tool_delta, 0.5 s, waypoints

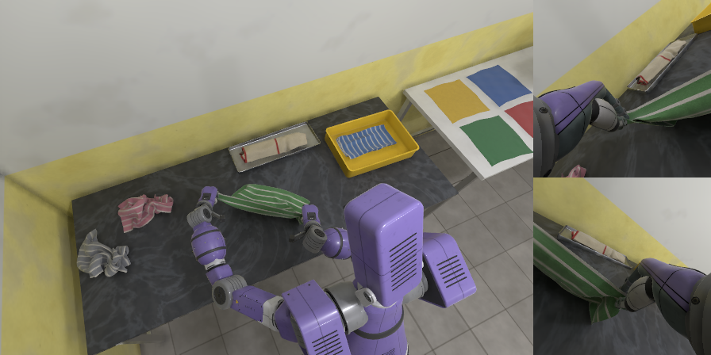R 165 1174 467, 1 96 29, 4 -29 96, 0, tips 14 39 125, 20 52 126, 4 51 125, -12 47 121. L -229 1178 552, 1 96 28, -4 28 -96, 0, tips 15 -48 123, 21 -55 127, 4 -45 124, -12 -47 121. Base. Camera 1308, 0 87 49, 100 0 0

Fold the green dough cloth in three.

R508438532508500500501t504525489i499484493m500493497r500500500 L491561531492500500500t502484492i498516494m501505497r500499500 B500500500
